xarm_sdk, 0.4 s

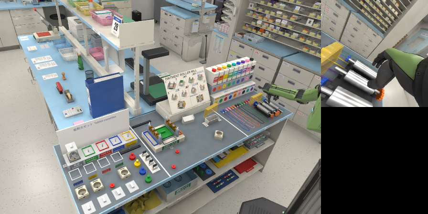R 310 -683 112, -15 -16 -98, -52 -83 22, 53, tips 14 13 124, 24 81 126, 7 81 126, -10 40 66. Base. Camera 395 1299 1209, 37 -72 -58, -87 -49 5
arm.set_servo_cartesian([309.8, -683.3, 112.3, 167.5, 2.4, -32.7])
arm.set_gripper_position(469)
arm.move_thumb(14.5, 13.0, 124.3)
arm.move_index(23.9, 80.8, 125.9)
arm.move_middle(6.6, 81.1, 125.7)
arm.move_ring(-9.9, 39.8, 66.2)
base.move(0.0, 0.0, 0.0)

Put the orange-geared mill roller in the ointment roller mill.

arm.set_servo_cartesian([312.5, -680.8, 110.9, 167.8, 2.3, -33.0])
arm.set_gripper_position(470)
arm.move_thumb(14.5, 12.8, 124.3)
arm.move_index(23.9, 81.0, 125.9)
arm.move_ring(-9.8, 39.8, 66.3)
